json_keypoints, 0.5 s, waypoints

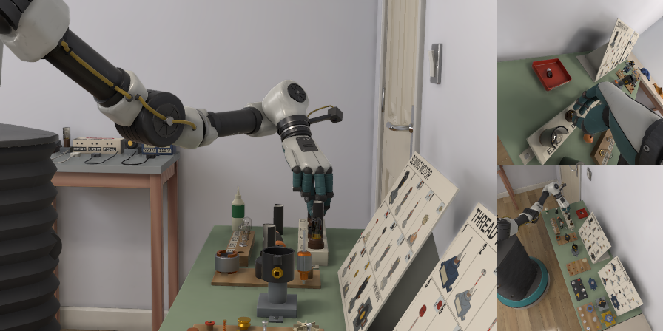R 593 -293 67, 0 0 -100, -35 -94 0, 9, tips 15 35 124, 24 59 125, 6 58 125, -11 43 56, -22 42 51. Base. Camera -418 -1202 357, 67 73 -15, 74 -68 1
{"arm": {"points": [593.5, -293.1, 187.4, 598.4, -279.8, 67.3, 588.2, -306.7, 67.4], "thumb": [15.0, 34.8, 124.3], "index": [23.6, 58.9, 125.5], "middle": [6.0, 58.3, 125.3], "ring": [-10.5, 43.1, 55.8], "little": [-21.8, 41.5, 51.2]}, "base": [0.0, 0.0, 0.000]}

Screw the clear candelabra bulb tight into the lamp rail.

{"arm": {"points": [593.8, -293.5, 187.4, 599.5, -275.2, 67.4, 587.3, -311.6, 67.4], "thumb": [15.2, 28.4, 124.6], "index": [24.1, 64.5, 125.7], "middle": [6.0, 63.8, 125.5], "ring": [-10.8, 43.6, 55.5], "little": [-21.4, 41.5, 51.2]}, "base": [0.0, -0.1, 0.000]}
